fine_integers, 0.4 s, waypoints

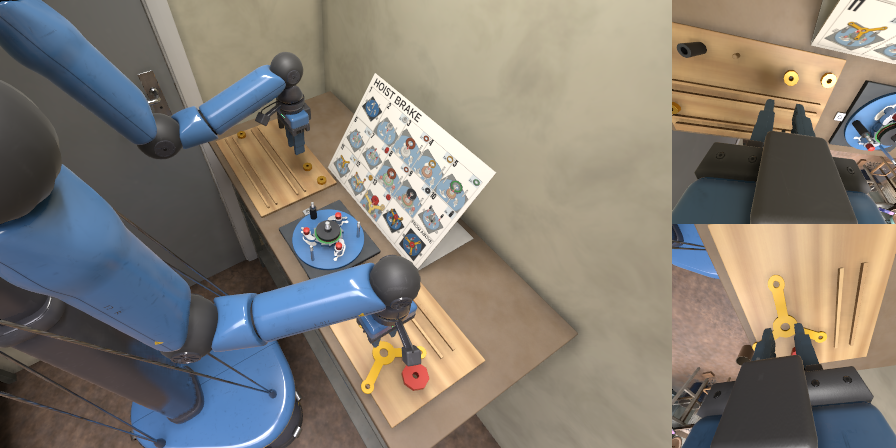R 411 -345 80, 0 0 -100, 100 -1 0, 30. L 507 208 106, -1 -1 -100, 0 -100 1, 28. Base. Camera 210 -524 790, 30 52 -80, 86 -51 -1
41088,-34538,7982,-22354,-22061,-63,2996,50726,20793,10592,31313,73,-153,2812,0,0,0

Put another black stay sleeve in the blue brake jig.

41104,-34533,7972,-22353,-22061,-50,2996,54888,35548,8978,31457,71,-12,2812,-4,-6,0
